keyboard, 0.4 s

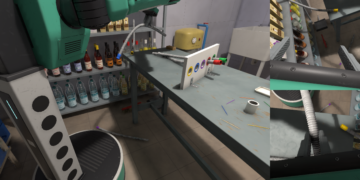R 70 99 1132, -41 89 -18, -60 -12 79, 18. L -461 -73 1251, 66 68 32, 3 40 -91, 110. Camera 1148, -2 50 87, 100 3 0

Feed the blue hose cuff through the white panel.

R> d10 f14 s32 k3 q20 l5 x18
